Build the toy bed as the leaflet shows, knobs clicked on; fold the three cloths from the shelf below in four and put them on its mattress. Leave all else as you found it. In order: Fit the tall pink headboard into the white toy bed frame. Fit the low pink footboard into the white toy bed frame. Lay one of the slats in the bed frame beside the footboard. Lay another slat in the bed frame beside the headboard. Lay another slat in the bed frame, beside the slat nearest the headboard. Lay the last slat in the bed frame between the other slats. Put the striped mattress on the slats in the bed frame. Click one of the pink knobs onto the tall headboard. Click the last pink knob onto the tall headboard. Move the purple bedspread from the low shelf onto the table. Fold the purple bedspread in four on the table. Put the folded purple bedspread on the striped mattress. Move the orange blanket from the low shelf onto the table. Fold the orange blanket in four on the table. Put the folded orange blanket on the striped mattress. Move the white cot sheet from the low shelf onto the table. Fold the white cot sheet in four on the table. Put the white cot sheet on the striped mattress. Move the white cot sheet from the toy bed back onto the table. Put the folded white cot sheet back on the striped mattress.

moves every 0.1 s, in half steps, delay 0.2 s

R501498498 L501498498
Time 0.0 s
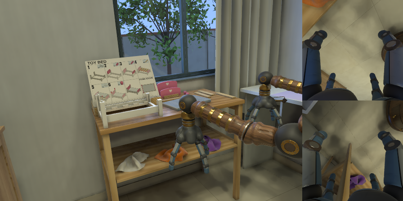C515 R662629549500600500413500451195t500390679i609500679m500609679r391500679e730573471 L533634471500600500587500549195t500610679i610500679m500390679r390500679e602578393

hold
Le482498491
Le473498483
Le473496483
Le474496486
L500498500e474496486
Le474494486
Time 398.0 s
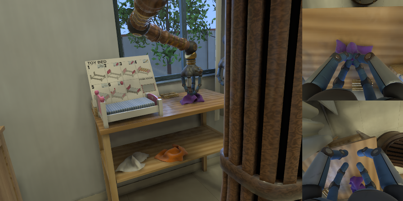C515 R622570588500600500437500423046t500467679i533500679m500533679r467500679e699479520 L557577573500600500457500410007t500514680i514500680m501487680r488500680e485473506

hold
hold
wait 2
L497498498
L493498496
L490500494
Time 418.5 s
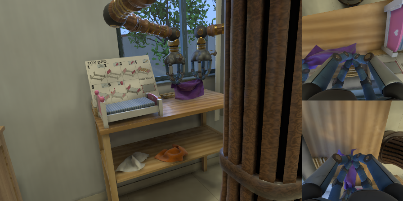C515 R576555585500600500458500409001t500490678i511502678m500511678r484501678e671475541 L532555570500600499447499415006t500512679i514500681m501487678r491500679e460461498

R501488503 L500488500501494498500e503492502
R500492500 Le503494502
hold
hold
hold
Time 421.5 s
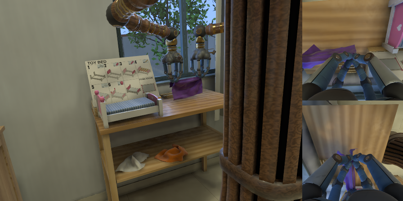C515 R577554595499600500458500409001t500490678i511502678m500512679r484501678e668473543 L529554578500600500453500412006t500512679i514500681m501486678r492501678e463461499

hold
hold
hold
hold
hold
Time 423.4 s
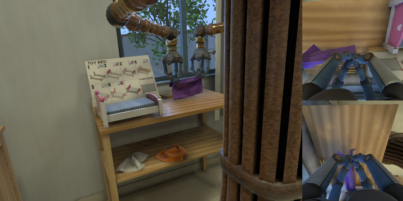C515 R577554595499600500458500409001t500490678i511502678m500512679r484501678e668474543 L529554578500600500453500412006t500512679i515500681m501486678r492501678e463461499

hold
Li466500477
hold
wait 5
R499500502 L494500501
R496502510 L493502507
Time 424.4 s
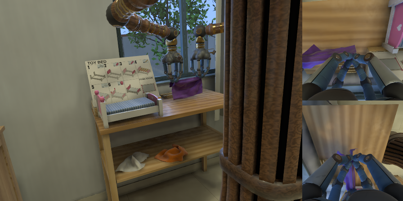C515 R577554595499600500458500409001t500490678i511502678m500512679r484501678e668473543 L529554578500600500453500412006t500512679i515500681m502486678r492500677e463461499

R494504517 L490506515
R492506521 L489508521
R488510526 L487510527
R487512532 L487512532
R487514532 L485516531e537512516
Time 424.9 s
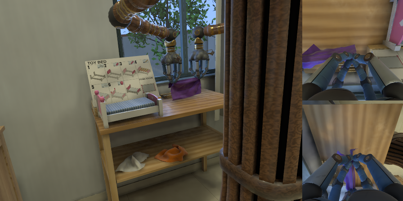C515 R576556600499600500458499409001t500490678i511502678m500511678r484501678e665474544 L528556582500600500453500412006t500512679i515500681m502486678r492500677e465462500

R487516527 L486518529
R492520516 L492520516
R497526505e481510504 L496524502
R501530491 L502530489
R506530480 L506532480
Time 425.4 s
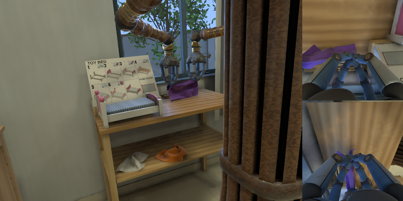C515 R573561607500600499458499409001t500490678i511502678m500511678r484501678e658477546 L525561590500600500453500412006t500512679i515500681m502486678r493500677e471466503

R508532472 L507532474
R509528470 L508528469
R511526469 L507528467
R511526469 L509526468e496514495
R511526469 L509524468e502512501
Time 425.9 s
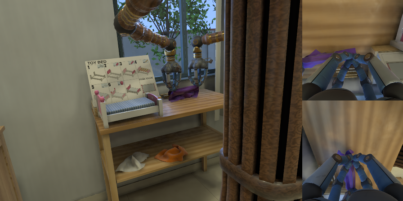C515 R575570601500600500458500409001t500490678i511502678m500511678r484501678e660481544 L527570584500600500453500412006t500512679i515500681m502486678r493500677e470471501

R511524469 L509524468e498516496
R512524467 L510524466e496520495
R513522465 L510524466e498516496
R511520464 L511522464e496514495
R511518464 L510518462e497512498
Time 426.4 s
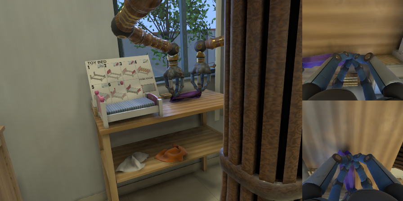C515 R578578593500600500458500409001t500490678i511502678m500512679r484501678e666486541 L530578576500600500453500412006t500512679i515500681m502486678r493500677e467474500

R513518461 L510516462
R513514461e516506489 L512512463
R513512461 L511512460
R513512461 L511514460
R513514461 L511514460
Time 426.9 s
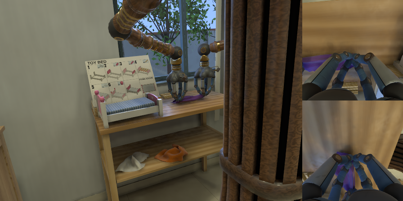C515 R581583583500600500458500409001t500490678i511502678m500512679r484501678e672489537 L534583566500600500453500412006t500512679i515500681m502486678r493500677e464476498

R513512461 L513512461
R513510461 L513510461e500502500
R513506461 L513508458e498502499
R513504465 L509504463
R509502470 L508502469
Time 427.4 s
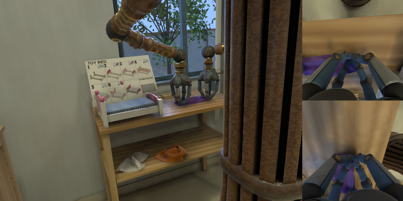C515 R585586573499600500458500409001t500490678i511502678m500511679r484501678e678492532 L537586556500600501453500412006t500512679i515500681m502486679r493500677e461477496

R507500478 L507502478
R505500484 L504502483
R504500490 L502500489
hold
hold
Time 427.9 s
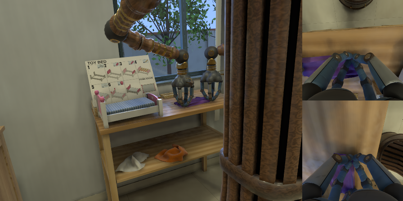C515 R587587567499600500458500409001t500490678i511502678m500512679r484501678e682493529 L539587550500600500453500412006t500512679i515500681m502486679r493500677e459478495

hold
hold
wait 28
R499502497 L499502497
R499506497 L499506497
hold
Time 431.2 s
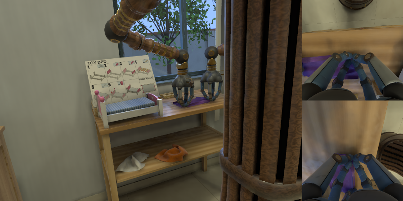C515 R587587567500600500458500409001t500490678i511502678m500512679r484501678e682493529 L540587550500600500453500412006t500512679i515500681m502486678r493500677e459478495

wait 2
Rt500519487i473498481r526499483 Lt500480487i467500477m498528481r524500482
R501502498t500510492i484498487m500482487r517499489 L498502496t500489491i478500484m498517487r513500489
R502502497t500491498i506498497m500504496r498499497 L496502495t500508497i501500494m498497496r490500499
R504500498t500481501i521498502m500520502r485500501 L496502495t500518500i517500498m498482500r475500503
R504498498t500480501i523499503m500522502r483500502 L496500495t500515501i520500500m498480502r475499503
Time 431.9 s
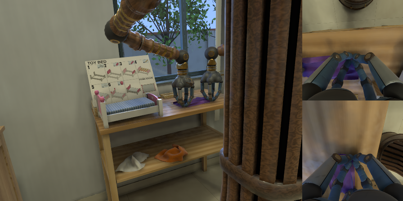C515 R587588567499600500458500409002t500489678i511502677m500511678r484500677e682493529 L540588549500600500453500412007t500512678i515500680m502485677r492500676e460479495

R502498497t500485502i516500503m500518503r485500503 L496498495t500514502r481499503
R500498496t500494500m500507500r494500501 L496496495i507500501m500493502r492500501
R502498497t500499500 Lm500499501
Rm500499500r501500500 L498498496t500501500
R501498498 L496500495
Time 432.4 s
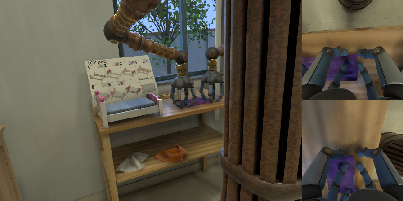C515 R588588566500600500458500409046t500467679i532500679m500533679r467500679e682493528 L539588549500600500453500412048t500534679i534500678m500466679r466500679e459479494

R502500497
R502500497 L496500495
R502500497 L497502493
R504500498
L496500495
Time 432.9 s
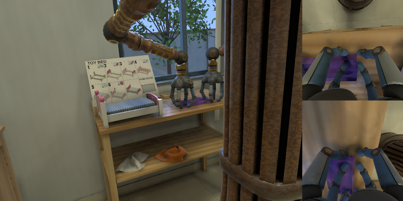C515 R589589566500600500458500409045t500468679i533500679m500532679r468500679e683493528 L538589548500600500453500412048t500534679i534500678m500466679r466500679e458479494

R502498497 L496498495
R502498497
L498500496
R501500498
hold
Lm499500499
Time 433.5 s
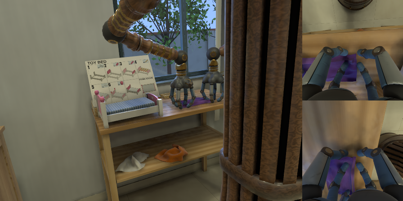C515 R590589566500600500458500409045t500468679i533500679m500532679r468500679e684493527 L538589548500600500453500412048t500534679i534500678m500466679r466500679e457479494

hold
R499498497 L499498497
R499490497 L499488497
R498482499 L498478499
R498472499 L498468499
R501464498 L497458498
R503456499 L493450503e493472503
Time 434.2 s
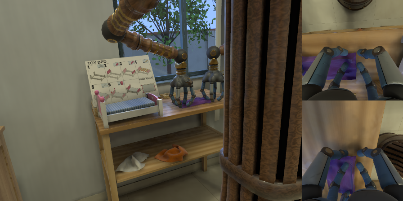C515 R590587566500600500458500409045t500468679i532500679m500532679r468500679e684493528 L537586548500600500453500412048t500534679i534500678m500466678r466500679e457478494

R505452503 L488446511e495468504
R514456511 L479450525e494476501
R524464518 L473456535498498499500e500478504
R534472522 L470462540
R540474526 L470462540500498500500
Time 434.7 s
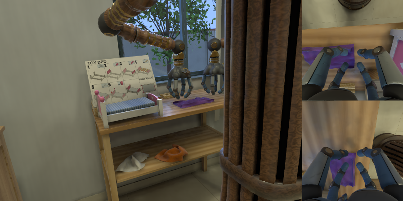C515 R593575568500600500458500409045t500468679i532500679m500532679r468500679e687487528 L534573552500600500453500412048t500534679i534500678m500466678r466500679e454470494

R540474526 L469460542500496500500
R539476528 L470460540
R539476528 L470460540502498501500e509480508
R538476526 L470462540502498501500
R533478523 L473466535
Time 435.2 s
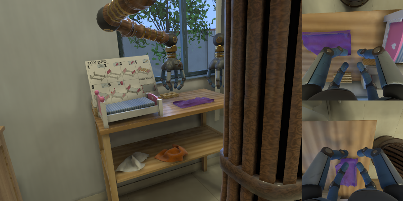C515 R604569576499600500458500409045t500468679i532500679m500532679r468500679e693482525 L526562564500600499456499410048t500534679i534500678m500466678r466500679e453465494

R527482517 L478472526500498500500
R520486513e504486500 L483478520
R513490509 L487486513502498501500
R508492503 L494492506
hold
